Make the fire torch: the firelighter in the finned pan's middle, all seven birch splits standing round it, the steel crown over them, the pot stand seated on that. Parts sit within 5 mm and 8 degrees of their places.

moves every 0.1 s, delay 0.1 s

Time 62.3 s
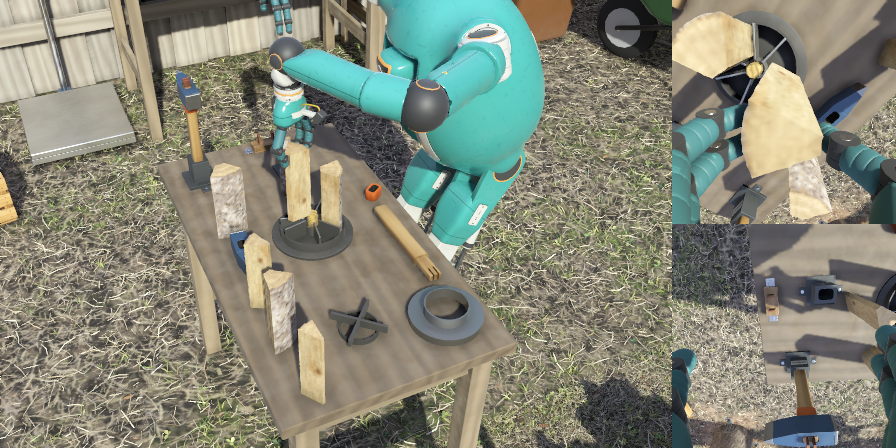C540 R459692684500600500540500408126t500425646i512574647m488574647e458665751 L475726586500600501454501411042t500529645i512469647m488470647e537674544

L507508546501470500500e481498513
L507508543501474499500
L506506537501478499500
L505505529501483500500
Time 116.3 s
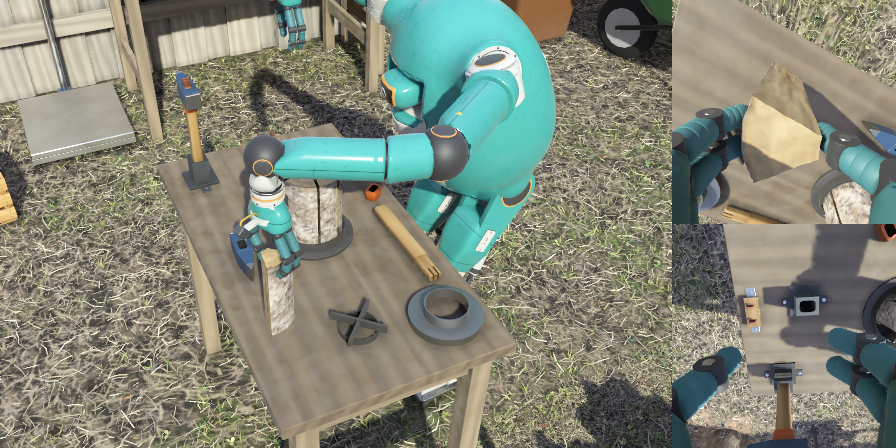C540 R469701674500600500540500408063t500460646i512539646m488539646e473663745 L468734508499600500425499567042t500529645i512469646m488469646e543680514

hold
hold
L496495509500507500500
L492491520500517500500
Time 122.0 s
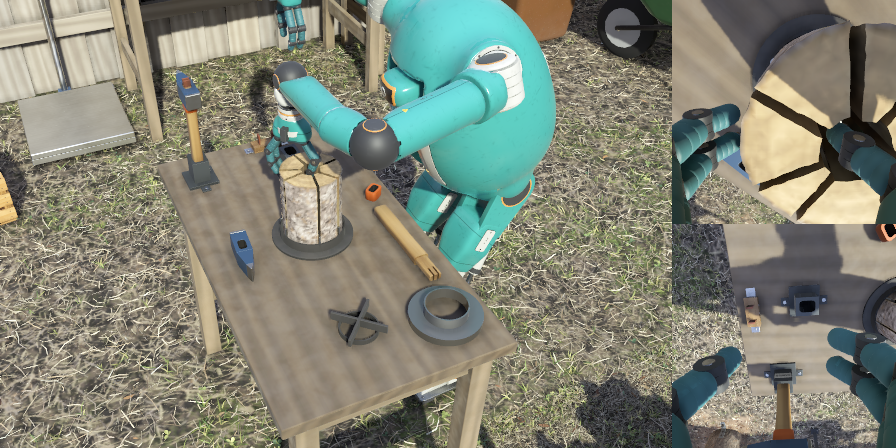C540 R469701674500600500540500408063t500460646i512539646m488539646e473663746 L473746598498600501589502455063t500540646i512460647m488461646e516689535

L501463498499499500500e501475499
L505447494500496500500
L515443486500489500500
L528452474500481499500
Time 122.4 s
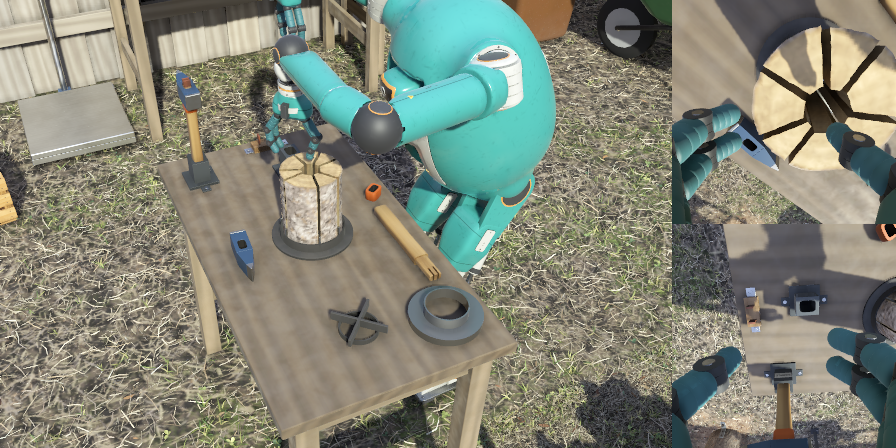C540 R469701674500600500540500408063t500460646i512539646m488539646e473663746 L475728596498600501591502459063t500540646i512460647m488461646e516680535

L538467464500474499500
L545483458500469499500
L548494455500467498500e557489462
L548498455501467499500e564489467
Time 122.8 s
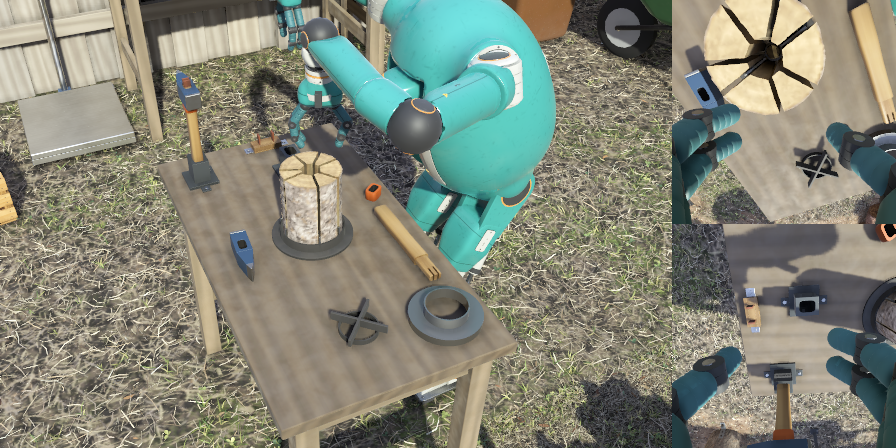C540 R469701674500600500540500408063t500460646i512539646m488539646e473663746 L492716581498600500600502498063t500540646i512460647m488461646e532671522

L548500455500467499500e569491472
L549500455500467499500e575490479
L548503456500467498500e577491487
L546505457500469499500e580488497
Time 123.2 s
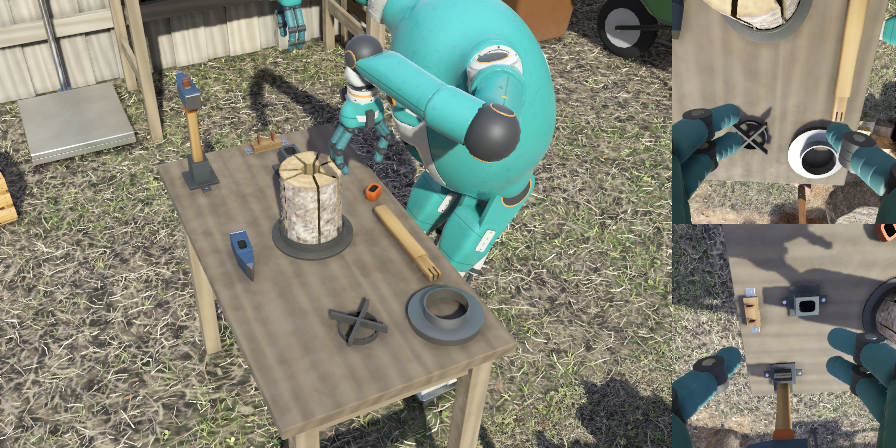C540 R469701674500600500540500408063t500460646i512539646m488539646e473663746 L513716561499600500589501546063t500540646i512460647m488461646e562667509

L544511459499473499500
L541519463500476499500
L536526467500481499500
L531531471499485499500
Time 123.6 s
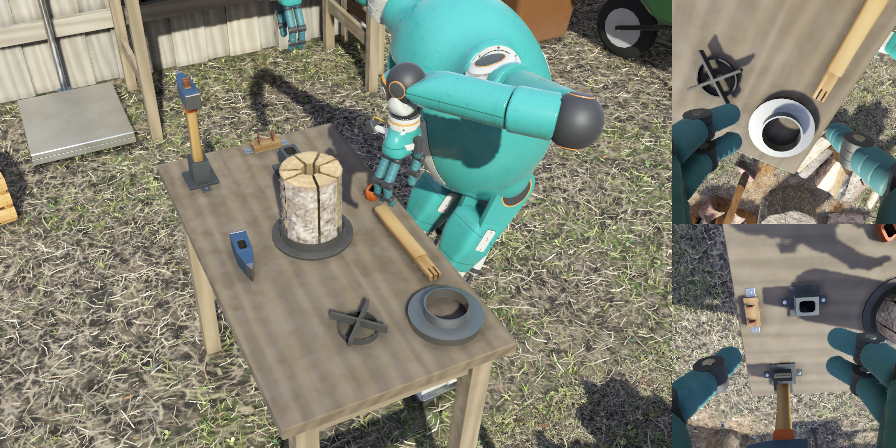C540 R469701674500600500540500408063t500460646i512539646m488539646e473663746 L531722544500600500564500577063t500540646i512460647m488461646e595662511

L527534474499488500500
L524535478500491500500
L522536480500492500500
L521537481499493500500
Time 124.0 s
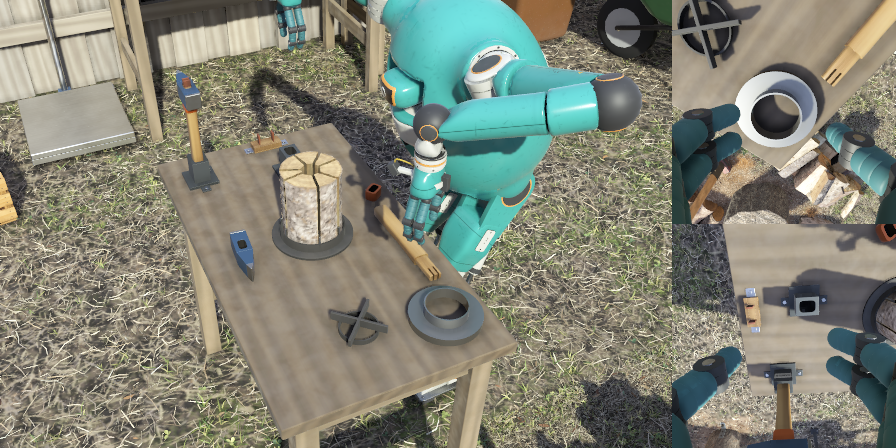C540 R469701674500600500540500408063t500460646i512539646m488539646e473663746 L543738534500600500550499587063t500540646i512460647m488461646e611658518

L521537481499493500500
L521536481499493500500
L519533482500494500500
L516528485500495500500
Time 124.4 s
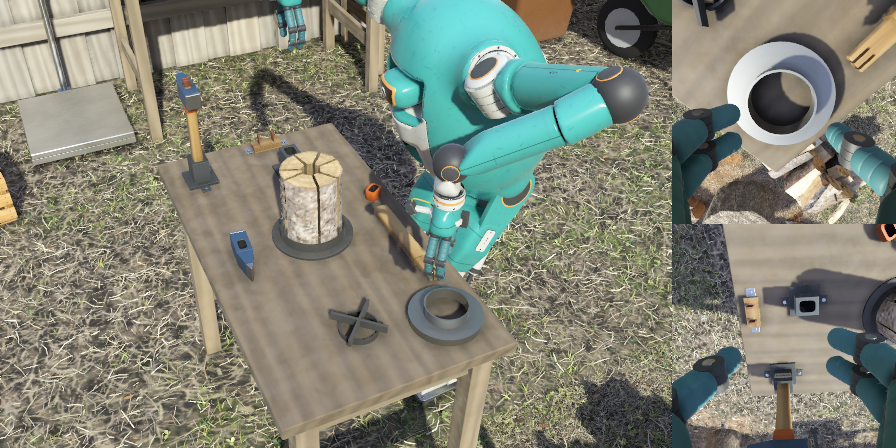C540 R469701674500600500540500408063t500460646i512539646m488539646e473663746 L552753525500600500540500591063t500540646i512460647m488461646e614656520

L511520490499496500500
L505509496
hold
L500499500500500500500
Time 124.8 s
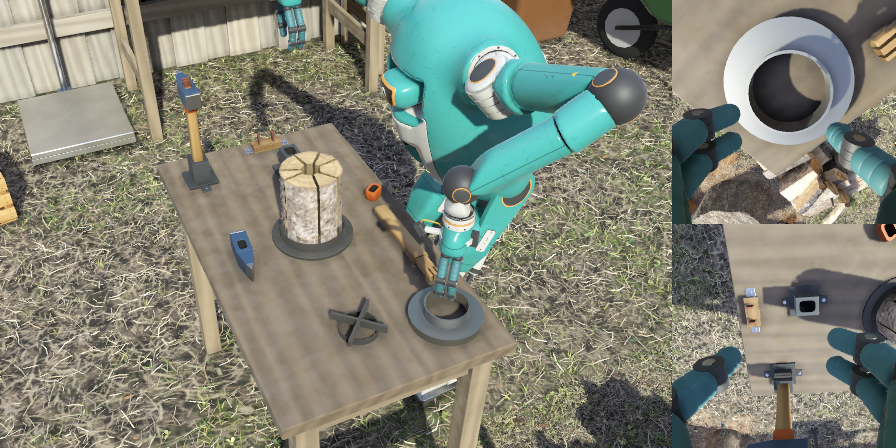C540 R469701674500600500540500408063t500460646i512539646m488539646e473663746 L555760522500600499536501593063t500540646i512460647m488461646e614656520

hold
hold
L499504501t500509500i500492500m500492500
L499509501t500517500i500483500m500483500
L500511502t500521500i500476500m500476500
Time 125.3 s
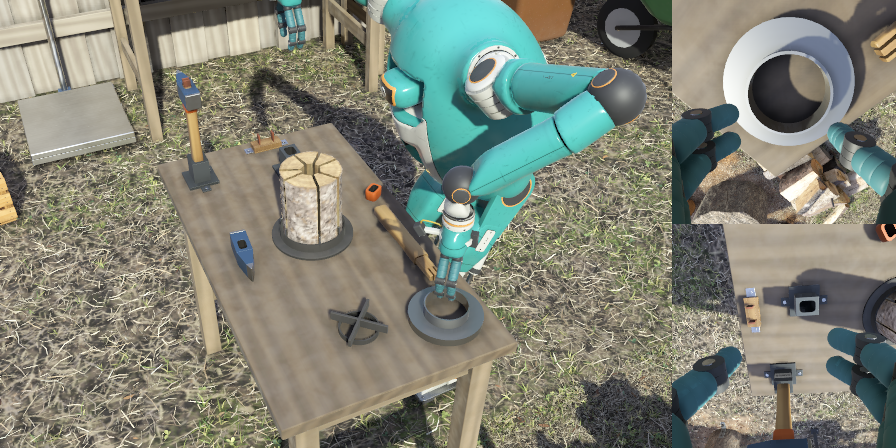C540 R469701674500600500540500408063t500460646i512539646m488539646e473663746 L555761522500600499536500593069t500544646i512457647m488458647e613656520

L500511502t500519500i500480500m500479500
L500511502t500513499
L500511502
L500513502501500500500
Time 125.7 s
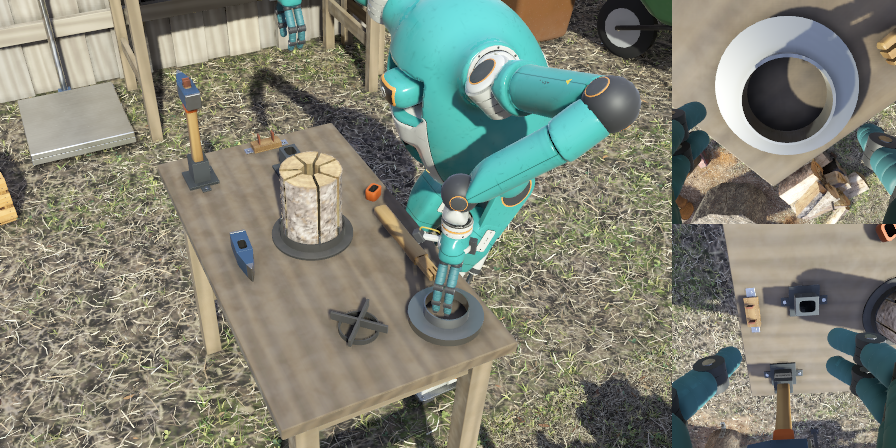C540 R469701674500600500540500408063t500460646i512539646m488539646e473663746 L555766523500600499536500593113t500565646i512435647m488435647e611658517

L499515502
L499518502
L500520501
L501521501
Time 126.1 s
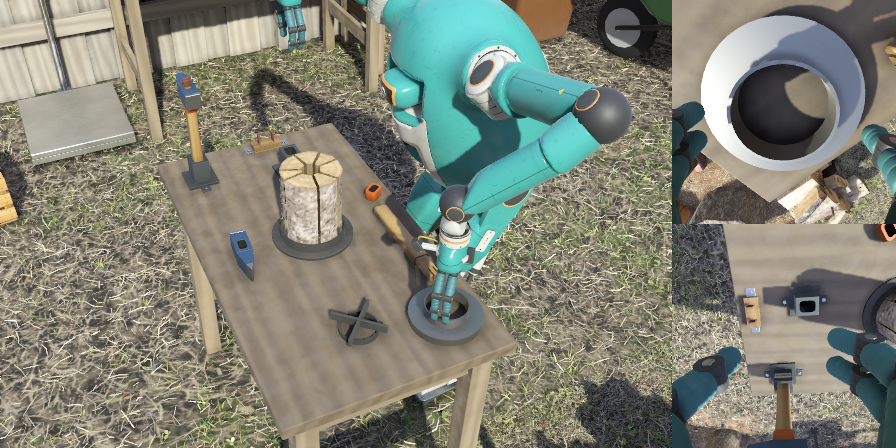C540 R469701674500600500540500408063t500460646i512539646m488539646e473663746 L555773524500600500536500593116t500567645i512435647m488434647e607662514

L500520501
L500513500
hold
hold
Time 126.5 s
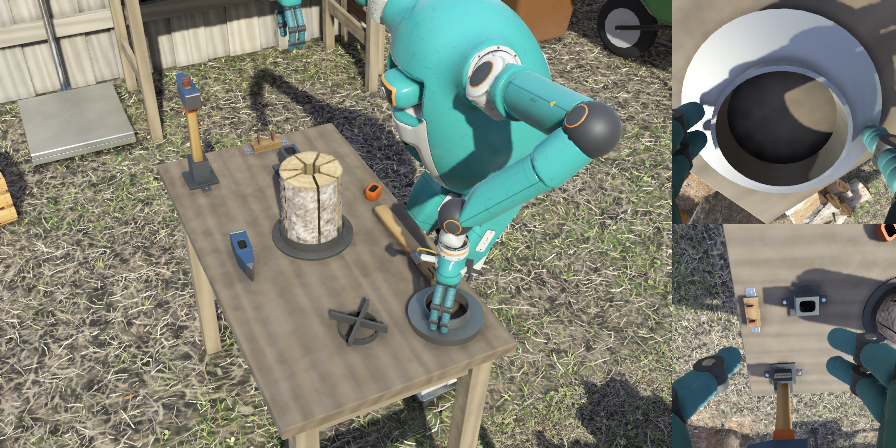C540 R469701674500600500540500408063t500460646i512539646m488539646e473663746 L555780524500600500536500593116t500567645i512435647m488434647e604667512

hold
Lt500493501i500504500m500504500
hold
Lt500494500m500504500
Li500504500m500504500
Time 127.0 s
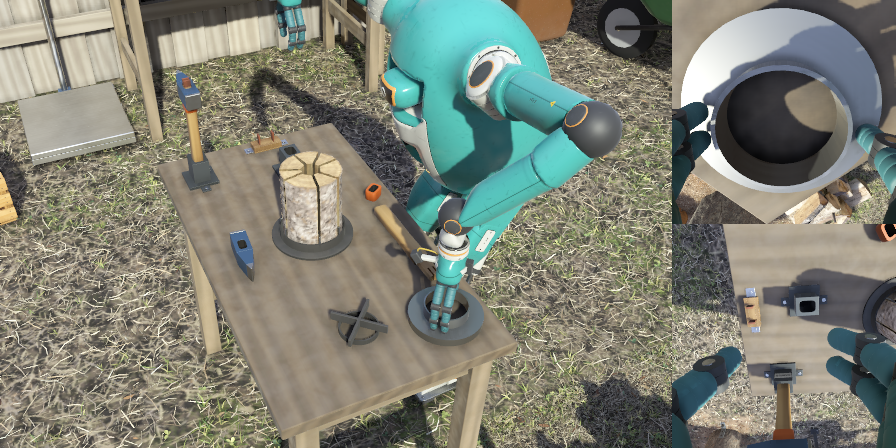C540 R469701674500600500540500408063t500460646i512539646m488539646e473663746 L555780524500600500536500593106t500561646i512438647m488438647e604667512

Lm500504500
Lt500499500i500504500m500504500
Lt500498500i500504500m500504500
Lt500497500m500504500
Lt500497500i500504500m500504500
Lt500497500i500504500m500504500
Lt500497500i500504500m500504500
Lt500497500i500499500m500504500
Lt500497500m500499500
Lt500495500i500504500m500504500
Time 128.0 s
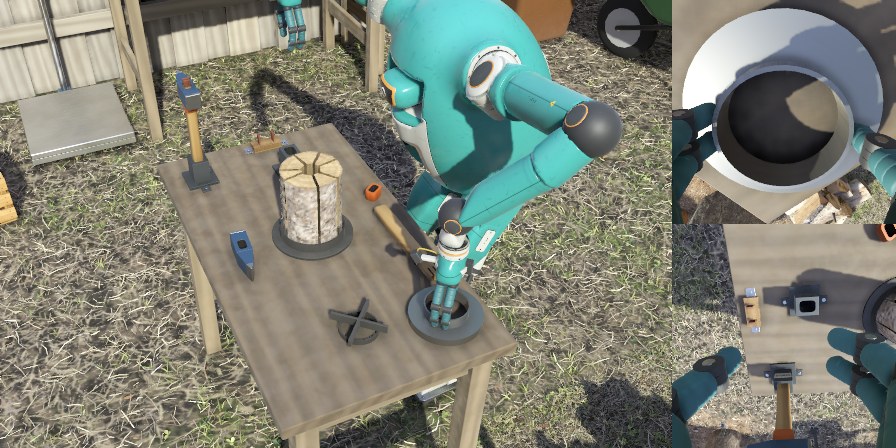C540 R469701674500600500540500408063t500460646i512539646m488539646e473663746 L555780524500600500536500593093t500555645i512445647m488446647e604667512

Lt500480500i500517500m500516500
Lt500466496i500529498m500529498
L500494500t500461494i500531497m500532497
L500482500t500460493i500532497m500533496
L499471500t500459493m500533496
L499465500e519483514
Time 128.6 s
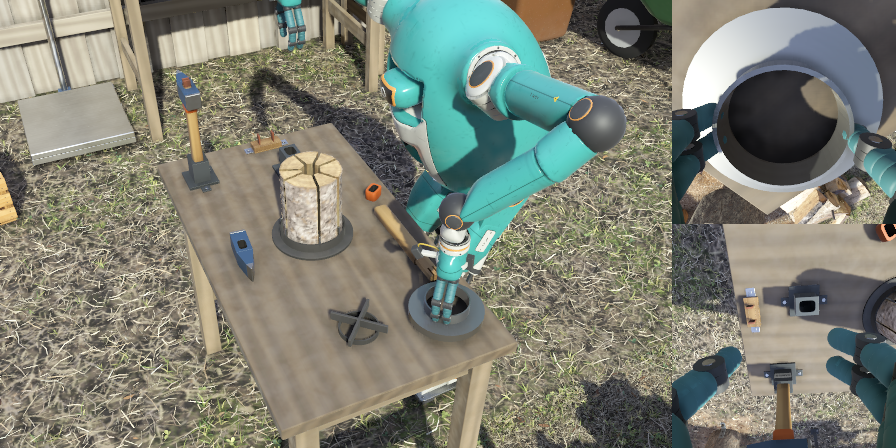C540 R469701674500600500540500408063t500460646i512539646m488539646e473663746 L555775524501600500536500593087t500553645i512448647m488449647e605665513

L500471500t500460493
L500485500
hold
hold
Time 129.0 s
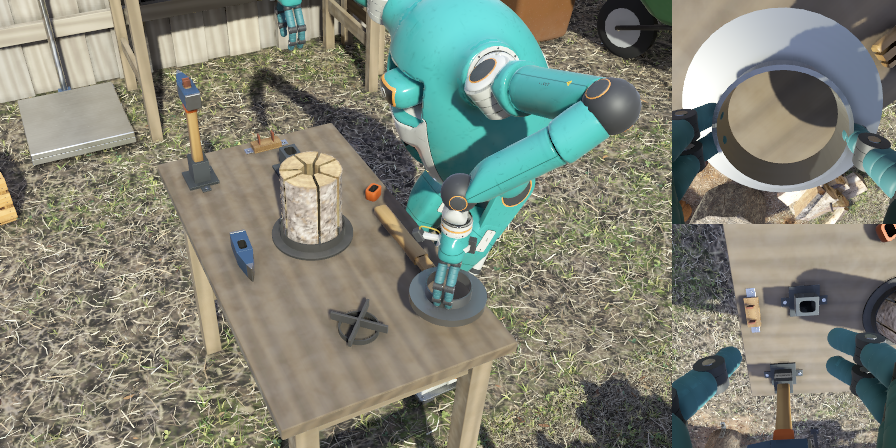C540 R469701674500600500540500408063t500460646i512539646m488539646e473664745 L555766524500600500536500593087t500552645i512448647m488449647e611659517

hold
hold
L494490504
L487479507
L478465512
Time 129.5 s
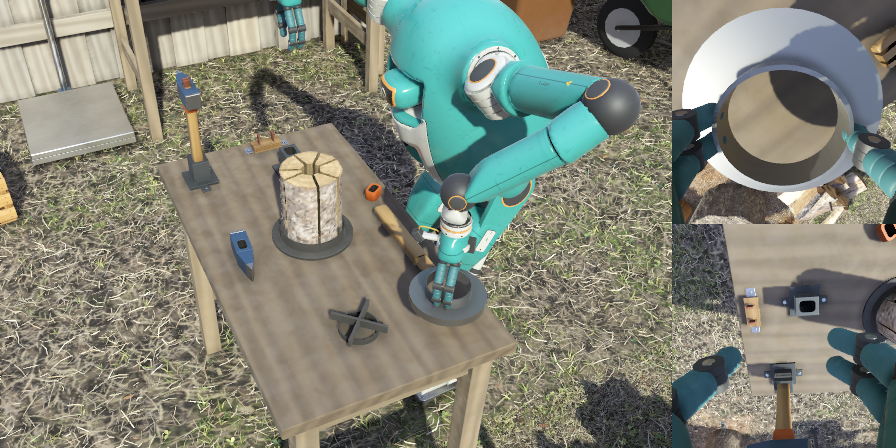C540 R469701674500600500540500408063t500460646i512539646m488539646e473664745 L554765524501600500536500593087t500552645i512448647m488449647e611659517

L471454517
L467449519
L466449519
L465451520
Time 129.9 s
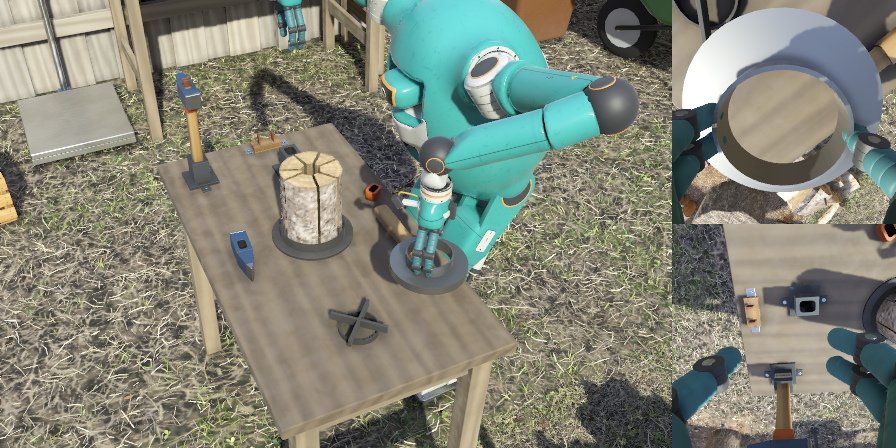C540 R469701674500600500540500408063t500460646i512539646m488539646e473663745 L543747531500600500536500593087t500552645i512448647m488449647e610659517

L463454522500500501500
L457462525
L453472528e437513484
L452485535e428512490
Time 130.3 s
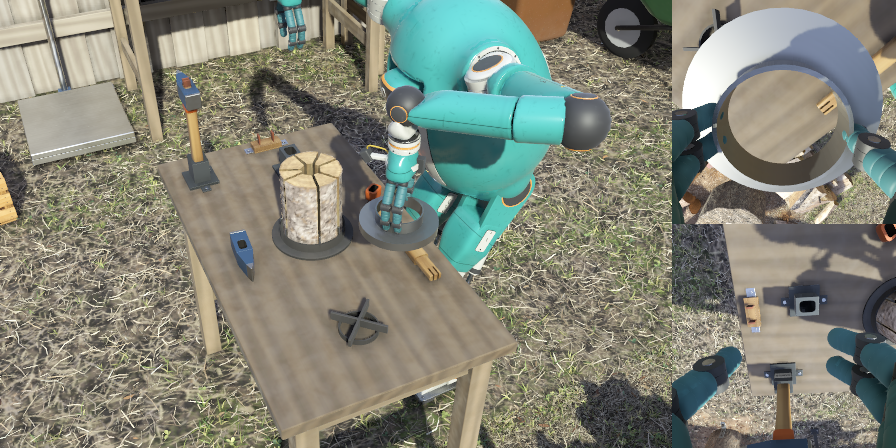C540 R469701674500600500540500408063t500460646i512539646m488539646e473663745 L527727540500600500537500593087t500552645i512448647m488449647e595664510

L454494542e425511497
L458500548e426511505
L461499551e428507514
L463500553500500501500
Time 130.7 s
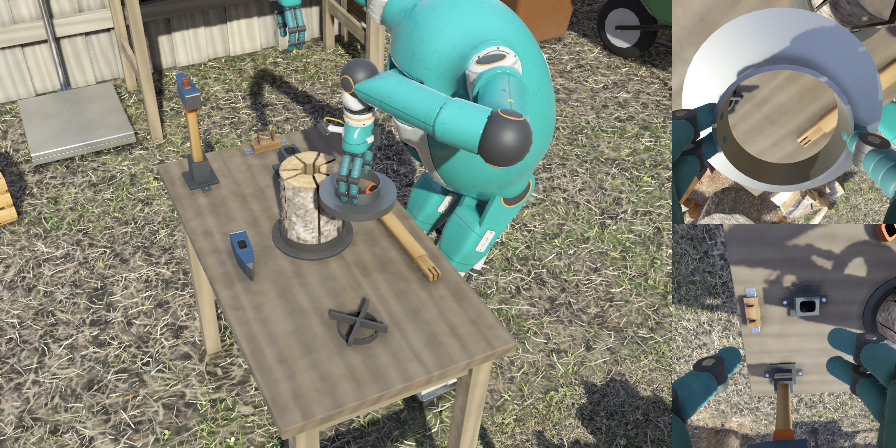C540 R469701674500600500540500408063t500460646i512539646m488539646e473663745 L507724558500600500536500593087t500552645i512448647m488449647e563669509

L465500554
L466500554
L469499551
L476499540
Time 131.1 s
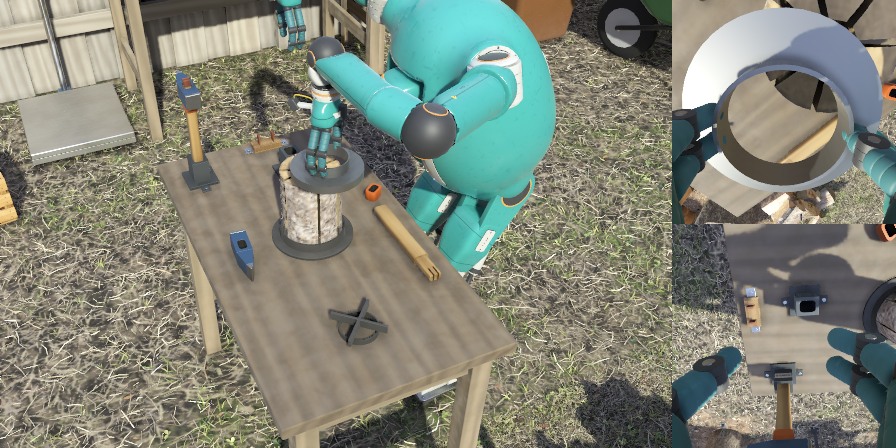C540 R469701674500600500540500408063t500460646i512539646m488539646e473663745 L492724581500600499536501593087t500552645i512448647m488449647e534671520

L483499528500500501500e476497522
L492499514
L498499504
hold
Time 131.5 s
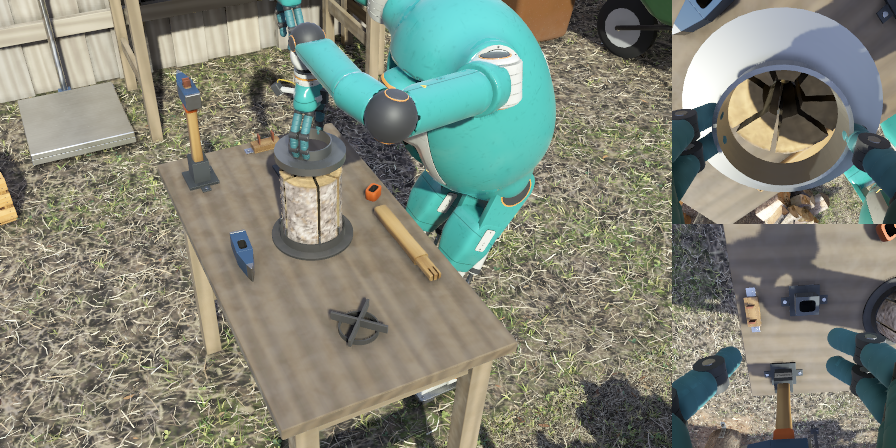C540 R469701674500600500540500408063t500460646i512539646m488539646e473663746 L484724594500600499536501593087t500552645i512448647m488449647e522671530

hold
L500506499501500500500
L500513498502500499500
L501516498
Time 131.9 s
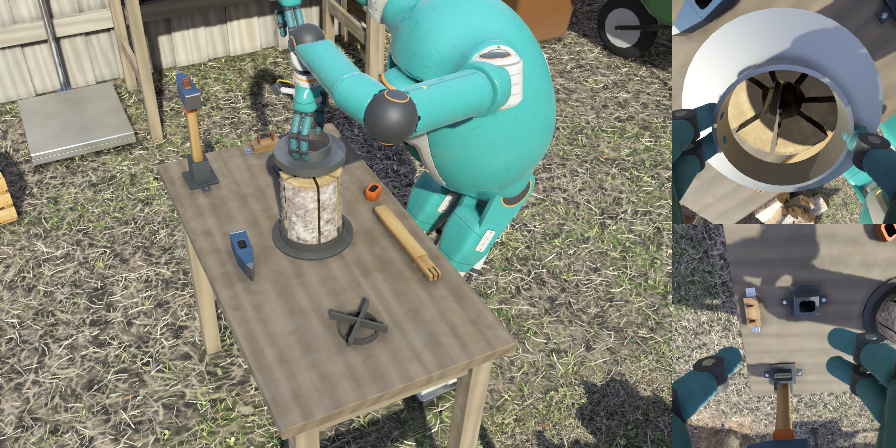C540 R469701674500600500540500408063t500460646i512539646m488539646e473663746 L484725594499600500536500593087t500552645i512448647m488449647e522672530

L500514499
L501512501
L500509501
L500508500
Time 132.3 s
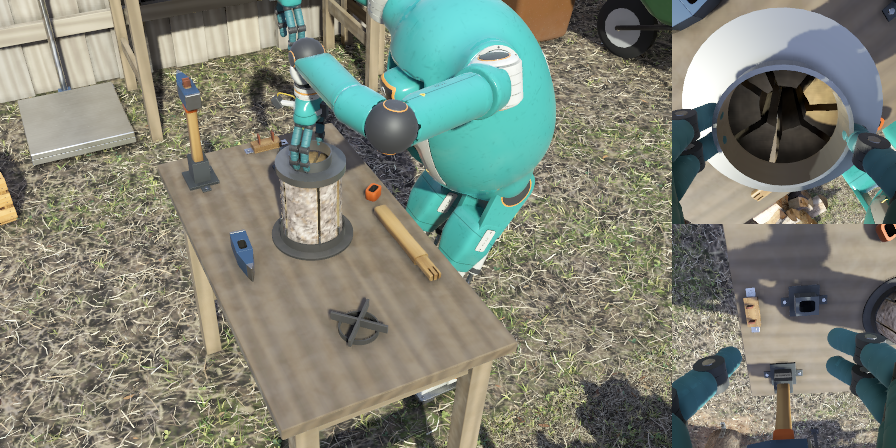C540 R469701674500600500540500408063t500460646i512539646m488539646e473663746 L484732593500600501536499593087t500552645i512448647m488449647e522676529

L500508500
L501507500
L500506500
L500504500
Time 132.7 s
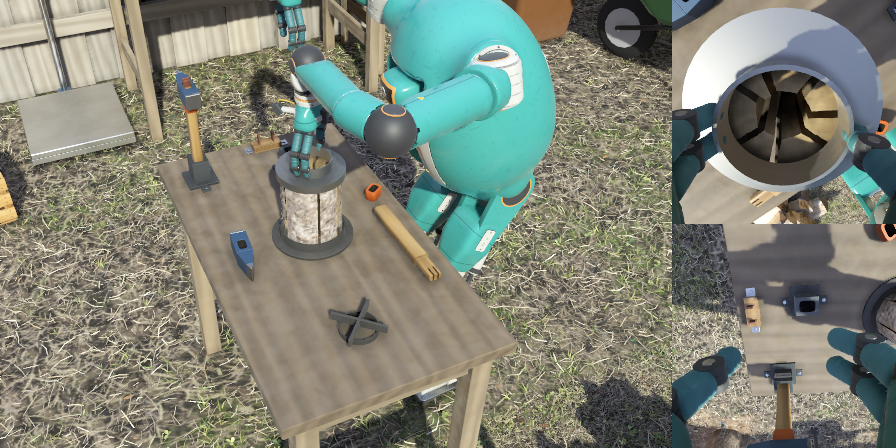C540 R469701674500600500540500408063t500460646i512539646m488539646e473663746 L484735593500600501536499593087t500552645i512448647m488449647e522678529

L500502500
L500501500
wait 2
L500501500t500479499i500516500m500517500
Lt500500501i500500501m500500501
Lt500502500i500499500m500499500
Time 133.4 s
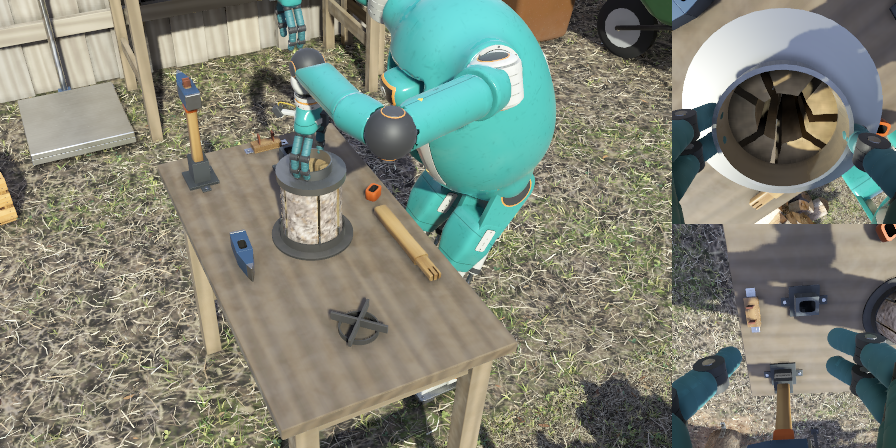C540 R469701674500600500540500408063t500460646i512539646m488539646e473663746 L484737593500600501536499593088t500553645i512448647m488449647e522679529

Lt500502500i500497500m500497500
Lt500503500i500497500m500497500
Lt500508500i500492500m500493500
Lt500509500i500492500m500492500
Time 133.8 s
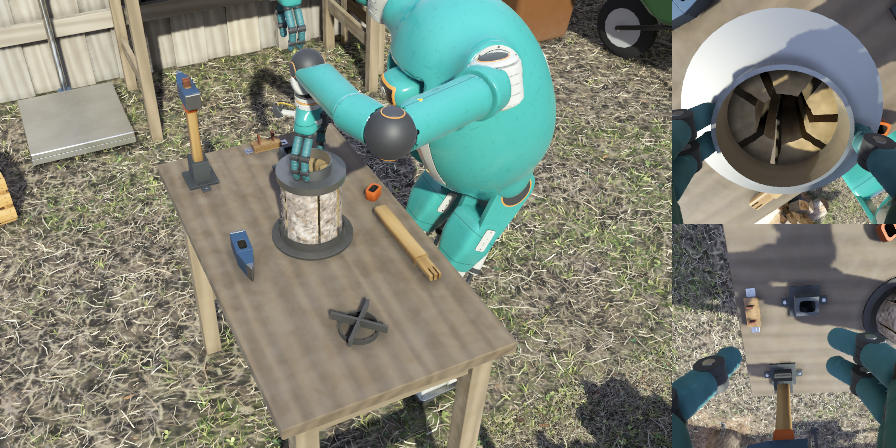C540 R469701674500600500540500408063t500460646i512539646m488539646e473663746 L484737593500600501536499593095t500556645i512445647m488445647e522679529

Lt500506500i500496500m500495500
Lt500501500
hold
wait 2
L501493499
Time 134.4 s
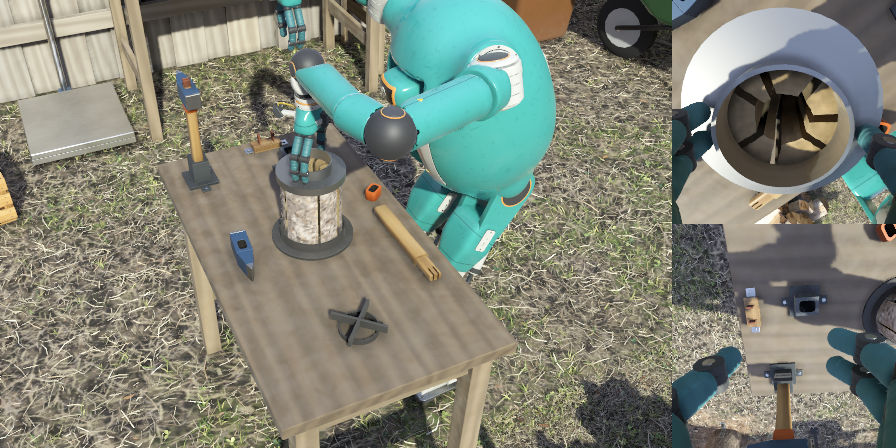C540 R469701674500600500540500408063t500460646i512539646m488539646e473663746 L484737593500600501536499593106t500562646i512439647m488439647e522679529

L503482498500499500500
L512472490500496500500
L527468476500491500500
L540474464500487500500e545480470
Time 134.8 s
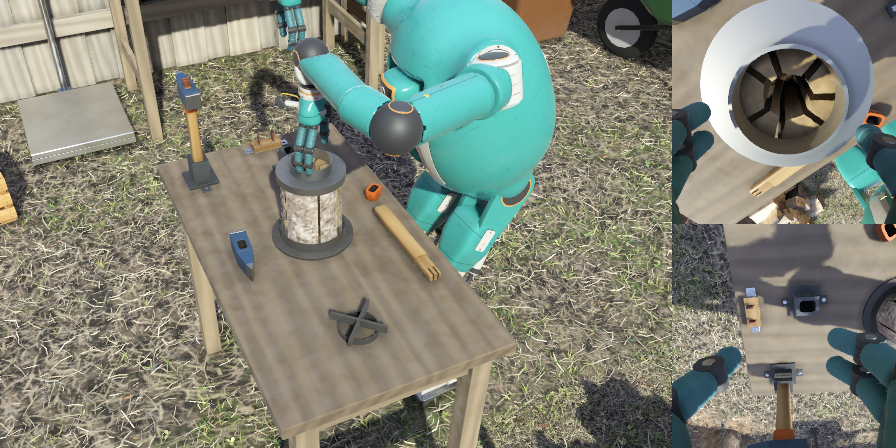C540 R469701674500600500540500408063t500460646i512539646m488539646e473663746 L488728590500600501532499595106t500562646i512439647m488439647e524675527

L547486458499485499500e556484467
L548494455500484499500e566489469
L547498453500483499500
L541500448499481499500
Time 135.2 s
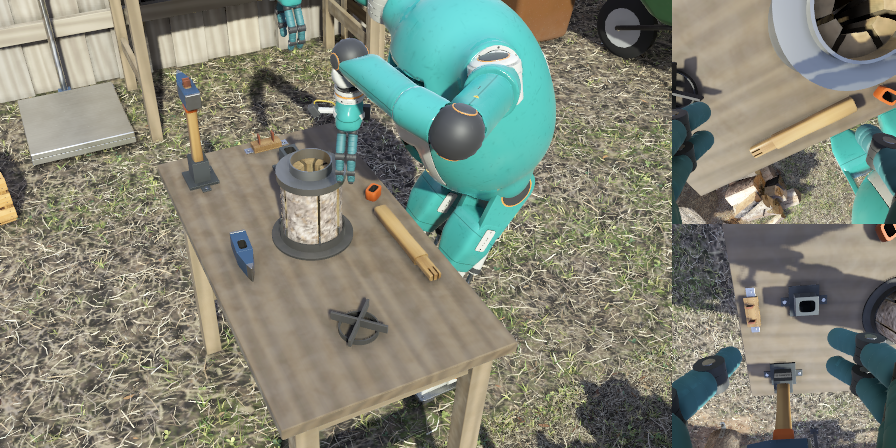C540 R469701674500600500540500408063t500460646i512539646m488539646e473663746 L507723572500600501510499600106t500562646i512439647m488439647e548669513

L530501443499479499500
L515506441500479499500
L500516444500481499500
L492527451499485500500
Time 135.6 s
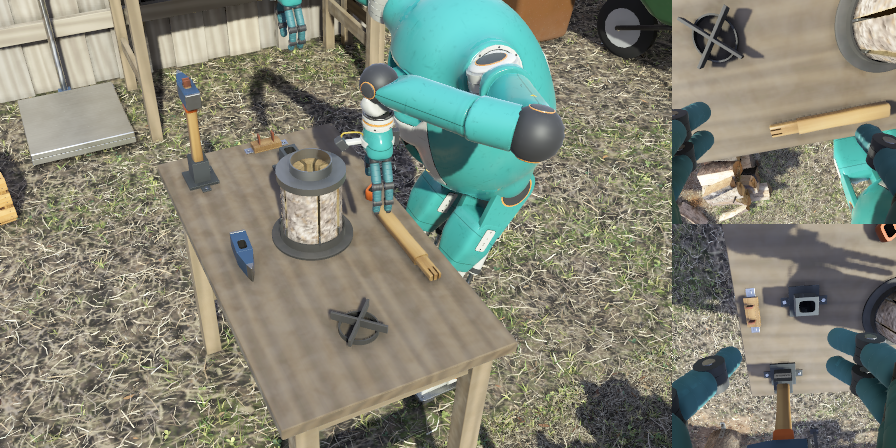C540 R469701674500600500540500408063t500460646i512539646m488539646e473663746 L518725548500600501480499598106t500562646i512439647m488439647e579666508

L491535459499490500500
L493538467499494500500
L494538472499495500500
L494538474499496500500
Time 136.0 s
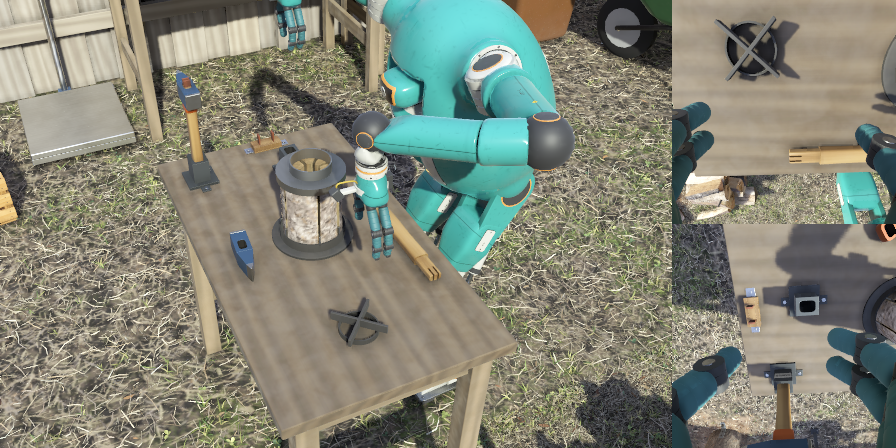C540 R469701674500600500540500408063t500460646i512539646m488539646e473663746 L514739531500600501466499594106t500562646i512439647m488439647e584669507

L494539475499497501500e494510499
L494538476499496501500e493509498
L495537476499496500500
L496535478500497500500
